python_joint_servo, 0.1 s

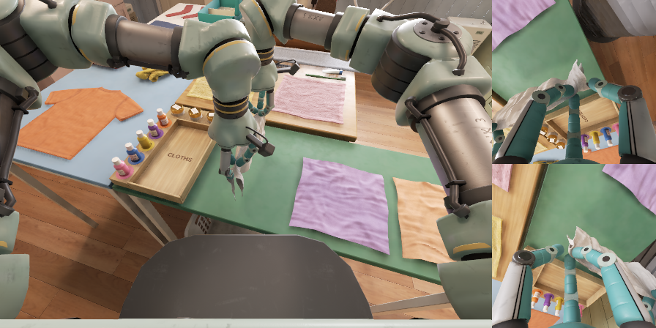R joints 99 9 -95 66 -117 109 39, 593 -33 173, 3 -1 -100, -95 30 -3, 13, tips 0 -26 147, 10 0 145, -5 -5 146. L joints 107 18 -99 113 -106 97 -134, 407 24 173, 0 0 -100, -96 30 0, 18, tips 0 34 147, 8 -4 146, -8 -4 146. Torso joints 326. Base. Head 0 52. Camera 102 -1 554, 62 0 -79, 0 -100 0
right.servo_j([1.730, 0.163, -1.660, 1.153, -2.045, 1.899, 0.675])
right.gripper.move(0.013)
right.move_thumb(0.000, -0.026, 0.147)
right.move_index(0.010, 0.000, 0.145)
right.move_middle(-0.005, -0.005, 0.146)
left.servo_j([1.866, 0.317, -1.726, 1.969, -1.850, 1.684, -2.342])
left.gripper.move(0.018)
left.move_thumb(0.000, 0.034, 0.147)
left.move_index(0.008, -0.004, 0.146)
left.move_middle(-0.008, -0.004, 0.146)
torso.move(0.326)
base.move(0.000, 0.000, 0.000)
head.move(0.000, 0.900)

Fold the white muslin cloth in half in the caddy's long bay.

right.gripper.move(0.015)
right.move_index(-0.005, -0.003, 0.138)
right.move_middle(0.013, -0.008, 0.136)
left.servo_j([1.866, 0.318, -1.726, 1.971, -1.850, 1.684, -2.341])
left.gripper.move(0.003)
left.move_index(0.004, -0.002, 0.144)
left.move_middle(-0.004, -0.003, 0.144)
base.move(0.002, 0.006, 0.000)
